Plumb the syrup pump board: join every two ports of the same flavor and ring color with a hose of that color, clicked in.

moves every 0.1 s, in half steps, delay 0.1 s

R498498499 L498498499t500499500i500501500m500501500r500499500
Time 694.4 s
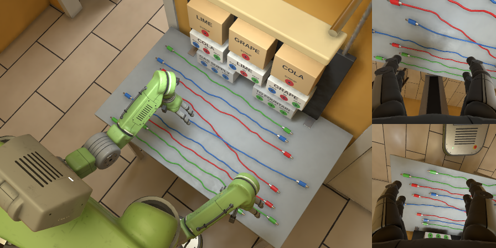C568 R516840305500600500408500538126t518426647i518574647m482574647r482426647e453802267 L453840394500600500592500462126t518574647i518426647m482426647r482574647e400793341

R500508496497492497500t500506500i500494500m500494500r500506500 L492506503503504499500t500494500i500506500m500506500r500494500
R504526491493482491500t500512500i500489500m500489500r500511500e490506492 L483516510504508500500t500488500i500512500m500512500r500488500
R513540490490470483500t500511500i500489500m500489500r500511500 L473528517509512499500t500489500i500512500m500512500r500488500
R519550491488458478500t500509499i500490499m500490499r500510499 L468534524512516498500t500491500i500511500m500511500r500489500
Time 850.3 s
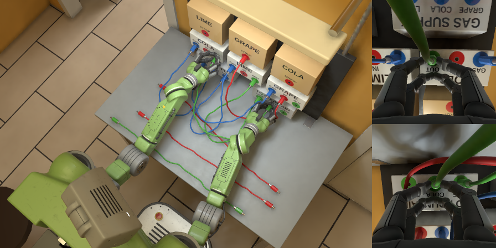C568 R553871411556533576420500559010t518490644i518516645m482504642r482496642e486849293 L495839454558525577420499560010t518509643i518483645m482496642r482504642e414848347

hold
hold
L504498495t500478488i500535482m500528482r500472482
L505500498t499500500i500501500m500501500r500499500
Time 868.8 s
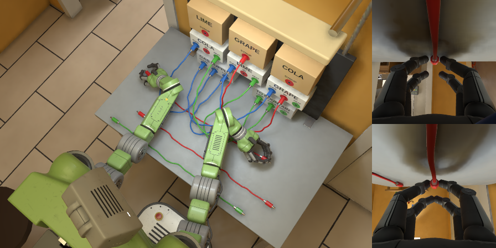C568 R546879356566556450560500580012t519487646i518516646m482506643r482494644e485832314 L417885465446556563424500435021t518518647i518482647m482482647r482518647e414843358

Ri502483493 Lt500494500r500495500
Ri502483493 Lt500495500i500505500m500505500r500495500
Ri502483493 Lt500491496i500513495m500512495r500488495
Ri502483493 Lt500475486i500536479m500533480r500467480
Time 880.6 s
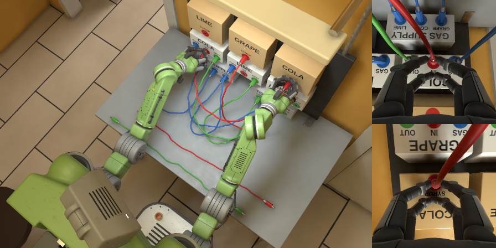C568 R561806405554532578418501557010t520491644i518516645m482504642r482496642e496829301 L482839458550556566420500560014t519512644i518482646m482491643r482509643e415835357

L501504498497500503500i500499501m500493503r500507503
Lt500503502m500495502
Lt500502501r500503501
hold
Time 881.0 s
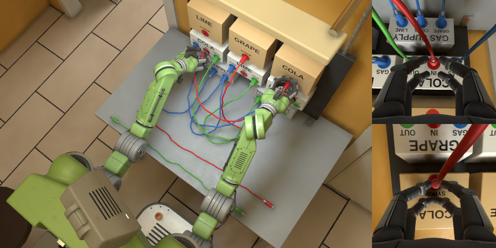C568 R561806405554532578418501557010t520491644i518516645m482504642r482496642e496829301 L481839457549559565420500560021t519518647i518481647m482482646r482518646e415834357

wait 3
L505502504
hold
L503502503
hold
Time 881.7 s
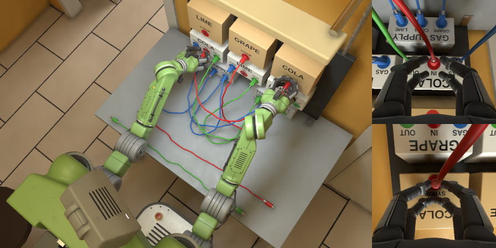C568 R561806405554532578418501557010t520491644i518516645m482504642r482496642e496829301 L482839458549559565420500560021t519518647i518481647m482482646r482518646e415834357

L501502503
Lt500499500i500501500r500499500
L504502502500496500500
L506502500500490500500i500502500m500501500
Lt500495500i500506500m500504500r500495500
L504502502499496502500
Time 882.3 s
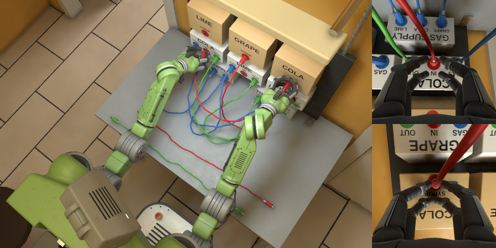C568 R561806405554532578418501557010t520491644i518516645m482504642r482496642e496829301 L482840458546558567418500557019t519517647i518483647m482483646r482517646e416834357

Lt499495500i500506500m500504500r500495500
Lt499495500i500506500m500505500r500495500
Lt500495500i500506499r500495500
Lt500500499i500501499m500505500r500495500
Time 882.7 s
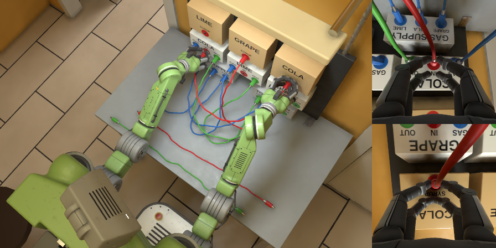C568 R561806405554532578418501557010t520491644i518516645m482504642r482496642e496829301 L482840458545559567417500556008t518511647i518488648m482488646r482511647e417834357

Lt500500499m500505500r500495500
Lm500505500r500495500
Lm500505500
Lt500489495i500517492m500515492r500485492
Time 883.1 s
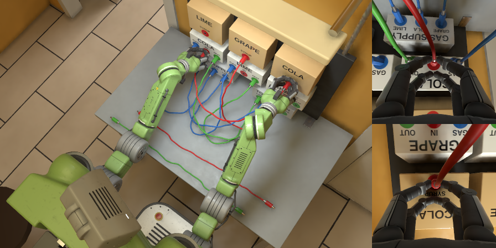C568 R561806405554532578418501557010t520491644i518516645m482504642r482496642e496829301 L482840458545559567417500556008t518512647i518488647m482493647r482506647e417834357

Lt500478489i500532482m500529481r500471481
Lt500478488i500532481m500529480r500470479
Lt500478488i500532481m500529481
Lr500471481
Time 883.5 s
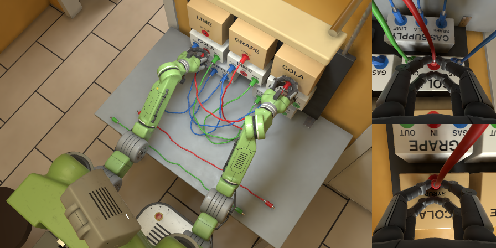C568 R562806405554532578418501557010t520491644i518516645m482504642r482496642e496829301 L483840458545559567417500556004t518509646i518489646m482495645r482504646e417834357

hold
hold
L503498508500504500500
L505496513500510500500
L505496515t500477487i500535478m500531479r500468478
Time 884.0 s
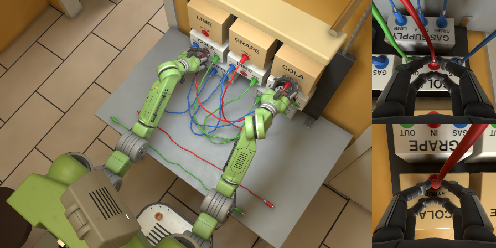C568 R561806405554532578418501557010t520491644i518516645m482504642r482496642e496829301 L483839458547559565419500559004t519508645i518489646m482495645r482504646e416833358

Lt500473484i500541472m500536473r500463472
Lt500470480i500545466m500541467r500459466
Lt500466476i500549459m500544460r500455459
L504498512503500499500t499462469i500554448m500549449r500451448
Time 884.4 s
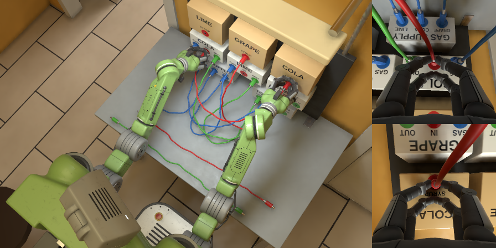C568 R561806405554532578418501557010t520491644i518516645m482504642r482496642e496829301 L483839458548560564420500560003t519508645i518489646m482495645r482504645e416833358

L502498512503506499500t499461467i500555445m500550446r500450445
L499498513503510499500
L505498519501510498500t500462469m500549447
L511496526501506498500
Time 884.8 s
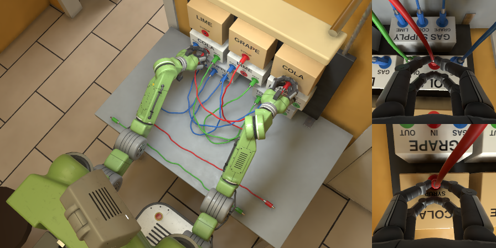C568 R561806405554532578418501557010t520491644i518516645m482504642r482496642e496829301 L483839459552560561424500565003t519506644i518488646m482495645r482504645e415832360

L516496530503504497500
L517500531503504497500
L514498528
L515498526
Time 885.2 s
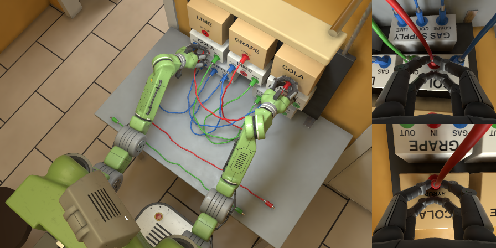C568 R561806405554532578418501557010t520490644i518516645m482504642r482496642e496829301 L483839460554561558427501568003t519505643i518487646m482495645r482504645e416831362

L512498518505496498500
L509498510505492498500
L507498509
hold
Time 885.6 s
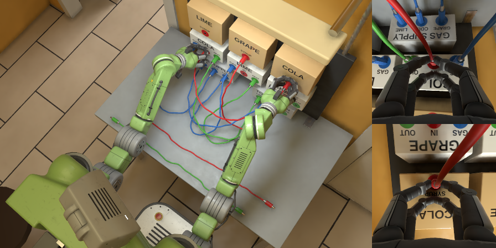C568 R561806405554533578418501557010t520491644i518516645m482504642r482496642e496829301 L483839460553560559425500567003t519505643i518487646m482495645r482504645e416831362

L509498510503498497500
hold
L509498510503496497500
R501502503502504501500 L506500502503490497500
R495500496502506501500 L503502497503486499500
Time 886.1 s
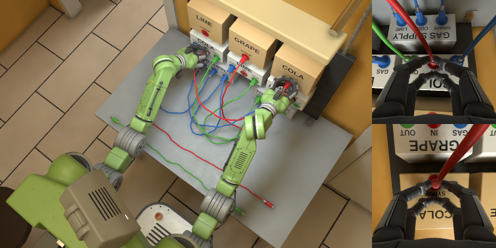C568 R561806405555532577418500558010t520490644i518516645m482504642r482496642e495829301 L483839460552559561424500565003t519505643i518487646m482495645r482504645e416832360

R492498492500504500500 L500502494
R492496492t499538472i500445454m500457460r500544460 L498502495501494498500
R492496492
Rt499540469i500444451m500455457r500545456
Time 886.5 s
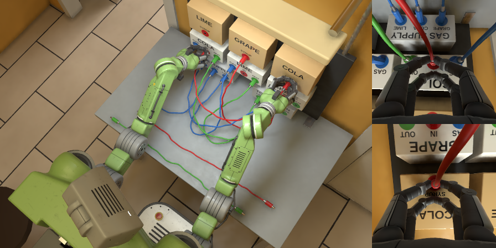C568 R561806404556532576419500559010t519490644i518516645m482504642r482495642e495829301 L483839460550559563422500562003t519505643i518487646m482495645r482504645e416833359

hold
hold
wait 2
R495498496t500523487i500465481m500472482r500528482 L501500498t500467474i500554452m500546454r500453453
R498498499t501500500i500499500m500499500r500501500 L504500502t500484490i500535478m500527480r500473479
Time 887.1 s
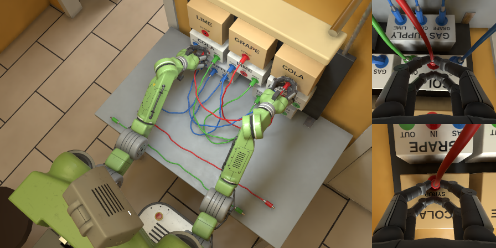C568 R561807404556532576419500559010t518490645i518516645m482504642r482495642e494830300 L483839460550559563421500562003t519505643i518487646m482495645r482504645e415833358

Rt500499500i500501500m500501500r500499500 Lt500507501i500504497m500496499r500505498
R497496497t500499500i500501500 L500496500t500516503i500491501m500483502r500518502
R489484485t499499499i500501499m500500499r500500499 L492484488t500516503i500488502
R475468466499502502500t500498499i500501499m500501499r500499499 L479470472t500512502i500487502
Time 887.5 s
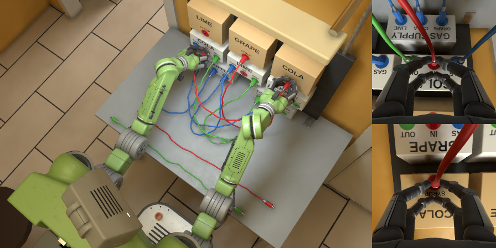C568 R561806404556532576419500559016t519487645i518519646m482507643r482493643e494829301 L483839460550559563421500562010t519513645i518487645m482491644r482509644e416833359

R455460442497512503500t500493500i500506500m500510501r500490501 L462462452500492500500t500503501i500495501
R443466424494524504500t500493502i500505501m500512503r500488503 L446460438499482502500t500499500r500502500
R437494413492540508500t500494502i500502501m500511503r500489503 L427474437497468503500i500502500
R438526409490550513500m500507502r500493502 L411492443495456502500
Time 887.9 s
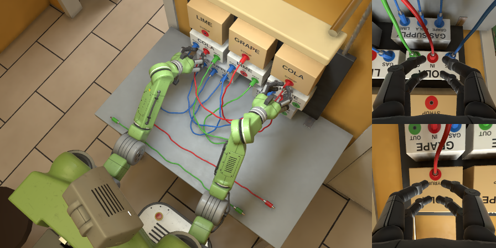C568 R551800391564536568427500568027t519481646i518523646m482516645r482484645e486830296 L474832450544559568416500554030t519523647i518477647m482479647r482522647e411835349

R444552412489556515500m500504501e449518487 L402508455495448502500
R448568416489558515500m500503501e456518490 L399516462495446502500
R453578420491558516500e462516493 L396524468494446504500
R454582422493558517500e470514494 L397526472493448501500
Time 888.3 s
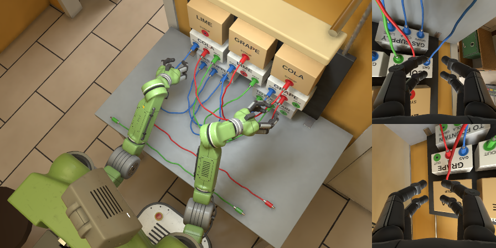C568 R540811372580547537458499591028t519479647i518522647m482521646r482479646e477834293 L452834441517562576402501521028t519522647i518478647m482478647r482522647e406839339

R454586422493556517500 L396532474493448501500
R454586424495552517500 L396536478493446501500
R454586424497538518500 L396540480493446501500
R454586422499524519500 L397542483496446500500
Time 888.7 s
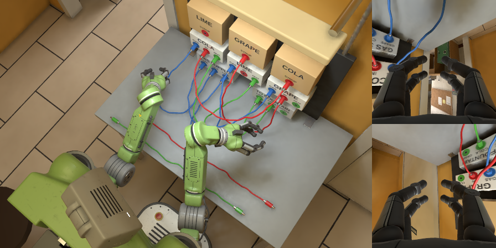C568 R532827357582556508491499600028t519479647i518522647m482522647r482479646e473837290 L433840436491566575401501488028t519522647i518478647m482478647r482522647e403840335

R453588420499514519500 L397542483496446500500
R455586421499510519500 L397542483494446498500
R459578431499522517500 L398542484494448498500
R465566444501540513500 L400542484494450498500
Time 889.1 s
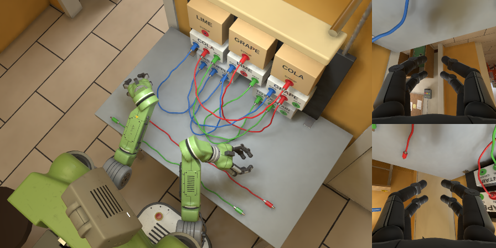C568 R521847339574567497504499600028t519479647i518522647m482522647r482479646e470842273 L407850432463569562415501448028t519522647i518478647m482478647r482522647e399842332

R474552459501550509500 L407542485496454498500
R484536470500546506500 L415538486496460498500
R494522482501528503500 L424534486496472498500
R498508490502512501500 L436526488498482499500
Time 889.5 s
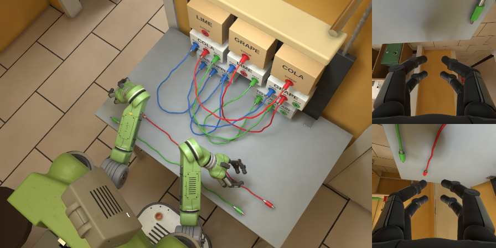C568 R516857331566571475535500594028t519479647i518522647m482522647r482479646e470834272 L388859429447572545435500424028t519522647i518478647m482478647r482522647e396843333

L463514491500490500500
L487502495
R501502498
hold
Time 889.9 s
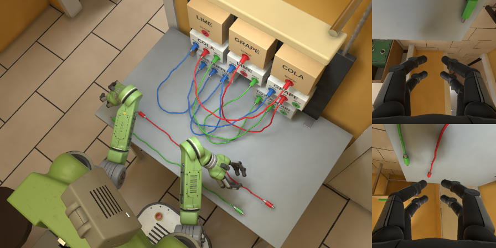C568 R516858330565571474538499593028t519479647i518522647m482522647r482479646e470834272 L381862427444572542440500420028t519522647i518478647m482478647r482522647e395844332

hold
hold
L499496497
L498494495
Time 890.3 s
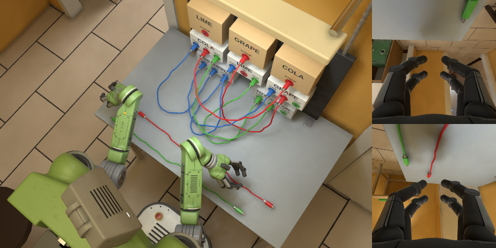C568 R516858330565571474538499593028t519479647i518522647m482522647r482479646e470834272 L381862427444572542440500420028t519522647i518478647m482478647r482522647e395844332

hold
hold
hold
R498504495500490500500 L494502498
R496510490500478500500 L489504495
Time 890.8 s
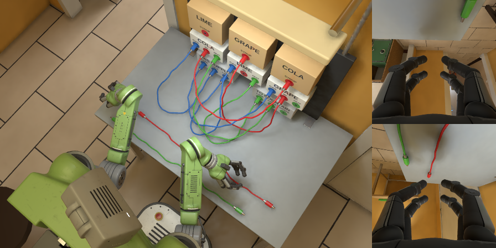C568 R516858330565571474538499593028t519479647i518522647m482522647r482479646e470834272 L381861427444572542440500420028t519522647i518478647m482478647r482522647e395843332

R491516481499472502500 L485504494
R486520477499476502500 L485504494500498500500
R488518478499504502500 L484504496
R490514483500532500500 L486504496500498500500
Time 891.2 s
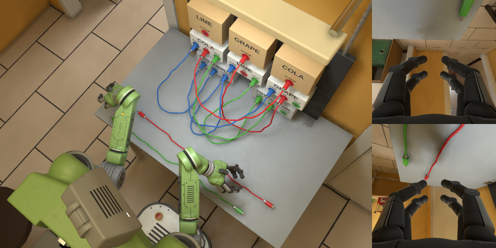C568 R514862327568572485521500598028t519479647i518522647m482522647r482479646e469841264 L378863426444572541441500420028t519522647i518478647m482478647r482522647e394844331

R495510491500536500500 L490506498
L492504499
R500500496502506501500 L494500498
hold
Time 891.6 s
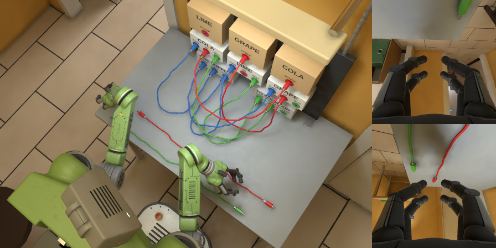C568 R513864326564572473539500592028t519479647i518522647m482522647r482479646e469835267 L376864427444572541441500419028t519522647i518478647m482478647r482522647e394845330

hold
L499498497
R500500500
hold
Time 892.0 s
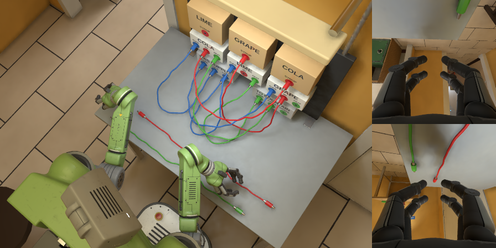C568 R513864325564572473539500592028t519479647i518522647m482522647r482479646e469835267 L375864426444572541441500419028t519522647i518478647m482478647r482522647e394845330

L499500497
L499500497
hold
hold
B497496500
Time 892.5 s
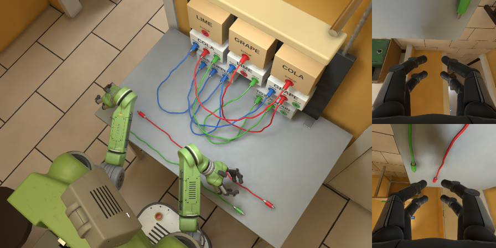C568 R513864325564572473539500592028t519479647i518522647m482522647r482479646e469835267 L375864426444572541441500419028t519522647i518478647m482478647r482522647e393845330

B490487500
B481475500
B475466500
B474466500
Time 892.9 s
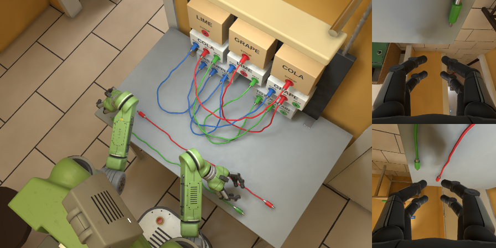C568 R516864315564572473539500592028t519479647i518522647m482522647r482479646e473835256 L378865416444572541441500419028t519522647i518478647m482478647r482522647e397845319

B480474500
B490487500
hold
hold
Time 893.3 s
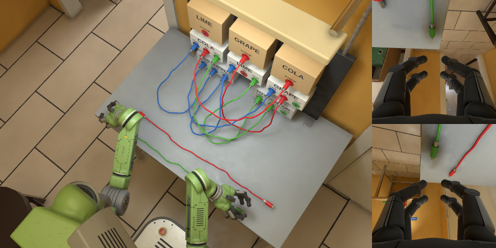C568 R519864304564572474539499592028t519479647i518522647m482522647r482479646e475835247 L381863405444572541441500419028t519522647i518478647m482478647r482522647e399845310

R498500510498500499500
R502498494
hold
hold
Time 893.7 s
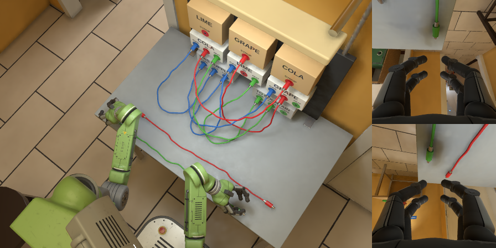C568 R518864307564572473539500592028t519479647i518522647m482522647r482479646e475835248 L381864408444572541441500419028t519522647i518478647m482478647r482522647e399845311

hold
hold
hold
hold
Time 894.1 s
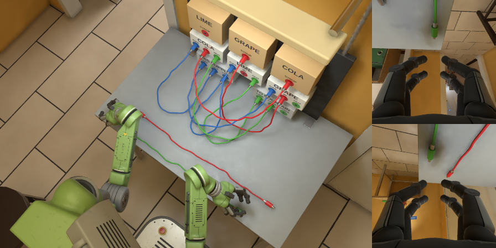C568 R518864306564572473539500592028t519479647i518522647m482522647r482479646e475835248 L381864407444572541441500419028t519522647i518478647m482478647r482522647e399845311

hold
hold
hold
hold
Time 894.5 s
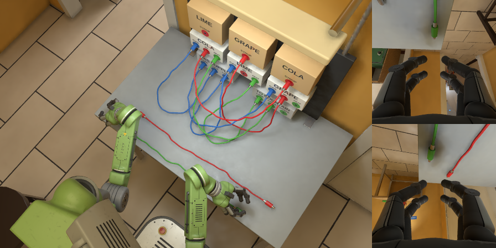C568 R518864306564572473539500592028t519479647i518522647m482522647r482479646e475835248 L381864407444572541441500419028t519522647i518478647m482478647r482522647e399845311

hold
R501504498500494500500t500501500 L501510498503500503500t500499500i500502500m500501500r500499500
R499510497499488497500t500509497i500488496m500488496r500511497 L502522496504500506500t500491497i500514496m500513496r500487496
R499512497500480496500t500502500i500498500m500498500r500501500 L502532494507502509500t500498500i500502500m500502500r500497500
R499514497500478496500t500507498i500489497m500489497r500510497 L502536496509502510500t500491498i500513496m500512496r500487496
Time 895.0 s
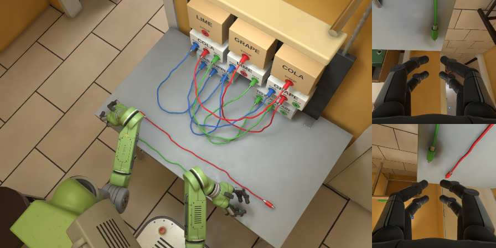C568 R518865306567571478531500595016t519484645i518516645m482516645r482484645e475840245 L381868407441569543441500419015t519517645i518486645m482485645r482515645e399847309

R498524495497488492500t500497502i500503502m500503502r500497502 L502542496511502511500t500502502i500495502m500496502r500504502
R496536494495502487500t500497501 L502542496511502511500t500502501i500495501
R495544496495514485500t500496501 L502540494508502512500r500507502
R493546497495518485500e498498521 L502538496509500510500
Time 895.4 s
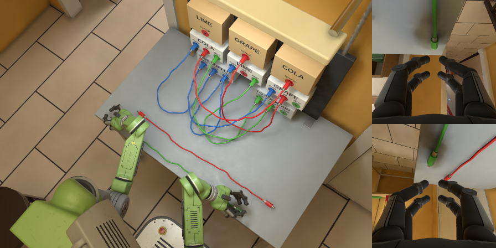C568 R518872306573565477531500595021t519481647i518518647m482518647r482482647e474844244 L381877407436560548440500420020t519518647i518482646m482482647r482518647e398851304

R492550494494516484500e498500521 L502534496508500508500
R493550495495512485500m500501500e497504518 L502528496504502506500
R495540496498512490500e499502519 L501522498
R497524497499512497500e499494519 L499516497
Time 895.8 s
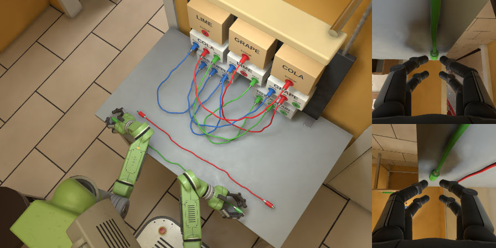C568 R517882305576556466541500591022t519481646i518519647m482519647r482482647e474844249 L381883406434556550439499421022t519519647i518481646m482482647r482519647e398853302

R499518497500508500500e501492513 L499512497e500500500
R499514497e500496506 L499508497e500508500
R499508497e499498502 Le500508500
Re500500500 Lt500501500
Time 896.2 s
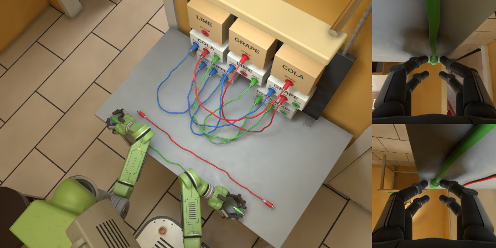C568 R517885305575556464544500590022t519481646i518519647m482519647r482482647e474843251 L381885406434556550439500420022t519518647i518481646m482482647r482519647e398854302

hold
Rt500502500i500497500m500497500r500503500 Lt500498500i500502500m500503500r500497500
Rt500504500i500495500m500495500r500505500 Lt500496500i500504500m500505500r500495500
Rt500505500m500495500r500505500 Lm500506500
Rt500504500i500494500m500495500r500505500 Lt500495500i500505500m500505500r500495500
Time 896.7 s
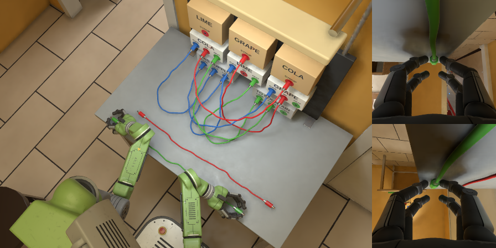C568 R517885305575556464544500590018t519484646i518518647m482516647r482485647e474843251 L382885407434556550439500421018t518516646i518482646m482485647r482516647e398854302

Rt500501500i500497499m500498499r500502499 L499502497t500496500i500505500
Rt500517492i500473487m500475487r500525487 Lt500499499i500502499m500502499r500499499
Rt500531480i500454468m500458469r500542469 Lt500484492i500525488m500524487r500477488
R501502498t500537475i500451460m500458464r500542464 Lt500470482i500542472m500540471r500460472
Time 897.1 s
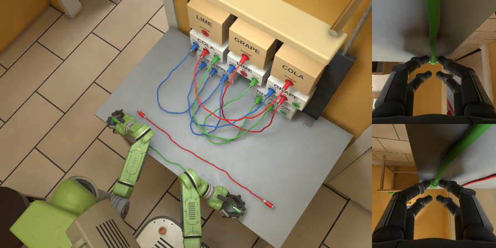C568 R517885305575556464544500590012t518486646i518514646m482506643r482495643e474843251 L382885407434556550439500421015t518514646i518483647m482489646r482512646e398854302

Rt500534477i500453464m500462469r500538469 Lt500467478i500546466m500540467r500460468
Rt500535477i500452463m500461469r500539468 Lt500467479i500545468m500537470r500462471
Ri500452462m500461468r500539467
Rt500535476i500451461m500461467r500540466 Lt500467479i500546466m500538469r500462470
